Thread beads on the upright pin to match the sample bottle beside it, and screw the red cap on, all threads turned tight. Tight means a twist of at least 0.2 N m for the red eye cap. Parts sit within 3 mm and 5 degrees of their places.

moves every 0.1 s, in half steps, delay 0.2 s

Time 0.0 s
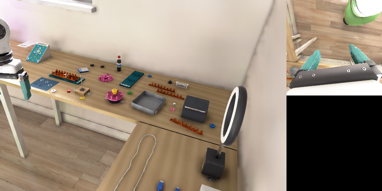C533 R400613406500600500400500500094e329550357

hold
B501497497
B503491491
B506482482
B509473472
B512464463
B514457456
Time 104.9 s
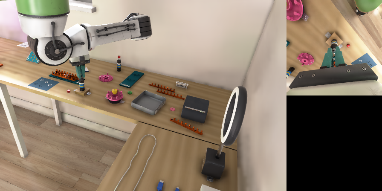C533 R429649512500600500418500442012e505566479

hold
hold
R500498500
R500488500
R500474500
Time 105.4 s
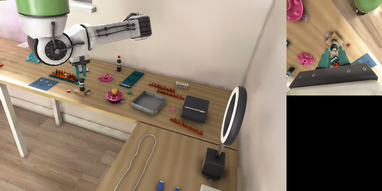C533 R429649512500600500418500442028e505566479

R497462499
R490456498500498500500e498466501
R486462497500494500500e492470506
R477472497500488500503e488478512
R459476496500478500500
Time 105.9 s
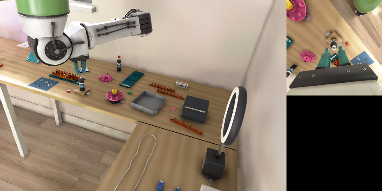C533 R428642512500600500418500442028e505561479

R443476494500472500500
R442480492500472500500
R451488493500476500500
R461512495500478500500
R472542497500478500500
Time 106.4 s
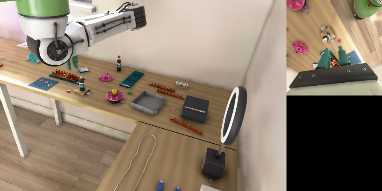C533 R418635511500600500431500428031e498557486

R482572499500476500500e478546520
R488590498500474500500e481554517
R493594499500476500500
R497586499500480500500
R499564498500486500500
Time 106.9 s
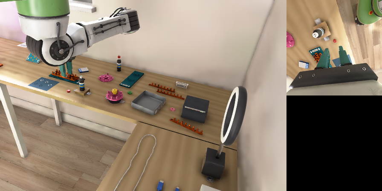C533 R411648510500600500448500414031e491566492

R502538499500492500500
R500516500
hold
R500500500
hold
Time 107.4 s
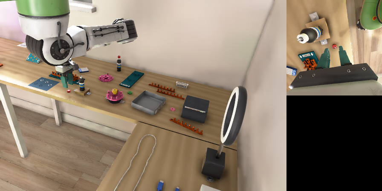C533 R410663510500600500458500409031e489576492

hold
R500508500
R499520498e498510501
R499532498e496514502
R500536500
R500532500
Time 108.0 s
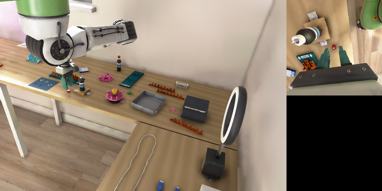C533 R410666510500600500458500409031e489577493

R499524498
R500514500
hold
hold
hold
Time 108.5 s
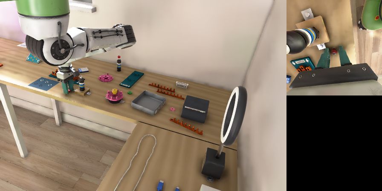C533 R410673510500600500458500409031e488582493

R500498500500500500469
hold
hold
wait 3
R500492500
R500480500
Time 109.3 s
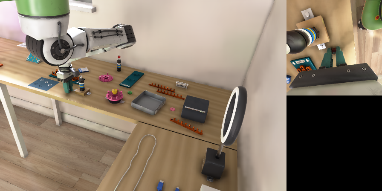C533 R410672510500600500458500409016e488582493

R500458500
R499432498
R502408499e511430500
R502394499
R504394500500500500500
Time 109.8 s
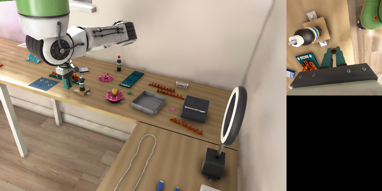C533 R410664510500600500458500409015e489576492

R506404499
R507428501500496500500e512446488
R504456500500488500500e508464492
R504476500500478500500e502478495
R504484500498470501500e502486495
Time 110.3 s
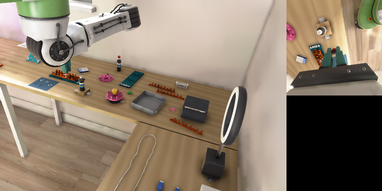C533 R412639510500600500459500409015e493559490

R505482502500464500500
R505484502500462500500
R506486499500462500500
R506486499500462500500
R507490501500462500500
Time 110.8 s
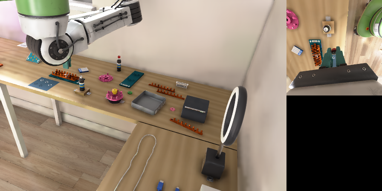C533 R413634510500600500485500401015e494554489

R507494501500462500500
R507496501500462500500e502488495
R509498501500460500500
R509498501500462500500
R509500501500462500500
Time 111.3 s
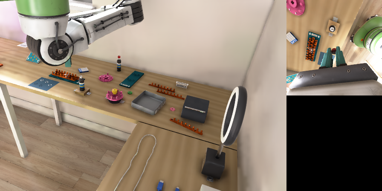C533 R415632511500600500520500402015e495552487

R509500501500462500500
R511500500500462500500
R509500501500462500500
R509500501500460500500
R509500501502460499500e504492494
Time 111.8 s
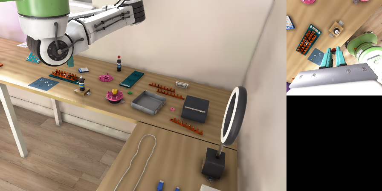C533 R417632511500600500553500415015e497552485

R509500501502462499500
R512500502500462500500
R513500501500462500500
R516500502500462500500
R516502502500462500500
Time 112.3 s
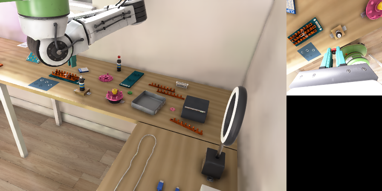C533 R420632511500600500581500442015e499552483

R518502501500462500500e510494489
R518500501500460500500
R518500501500460500500
R516502502500462500500
R516500502500464500500
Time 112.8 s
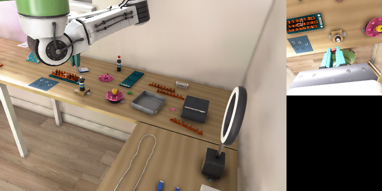C533 R424632512500600500596500471015e502551481

R513500501500464500500
R511502500500468500500
R507504501500478500500
R504508500500488500500
R504516500
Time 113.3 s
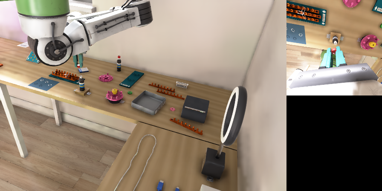C533 R428633512500600500600500505015e505552478

R504516498
hold
hold
R500500500
Re496492502
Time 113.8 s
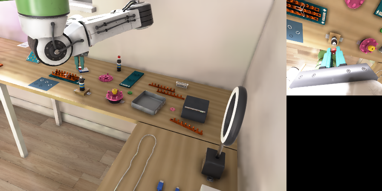C533 R429636512500600500600500509015e505554478

hold
hold
R500512500
R500524500
R500534500
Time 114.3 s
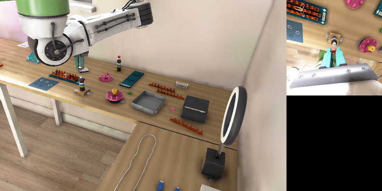C533 R429636512500600500600500509015e505553478

R500534500
R500528500
R500520500500498500500
R500516500
R500512500
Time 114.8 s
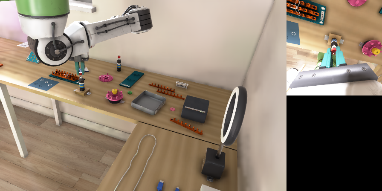C533 R429644512500600500600500509015e505559479

R500506500
hold
hold
R500502500500530500500
R500502500500564500500e500508500
R500502500500590500500
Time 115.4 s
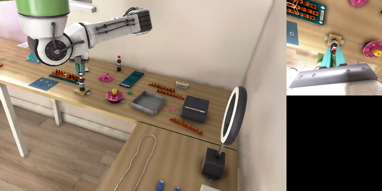C533 R429646512500600500600500509015e504561479

R500502500500606500500
R500502500500614500500
R499502498500616500500e507526495
R499502498500616500500
R500502500500616500500
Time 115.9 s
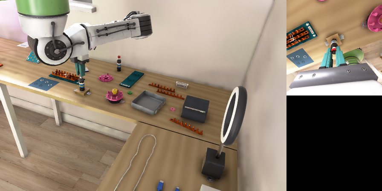C533 R429646512500600500570500428015e506566478

R500502500500616500500e506528493
R500502500500616500500
R500502500500616500500e504526494
R500502500500616500500
R500502500500616500500
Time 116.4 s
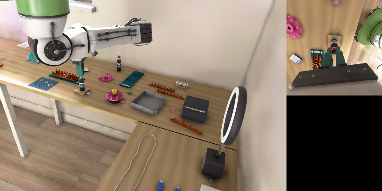C533 R429646512500600500484500401015e506572477

R500502500500616500500e503530492
R500502500500616500500
R500502500500616500500e501528493
R502502499500616500500
R502502499500616500500
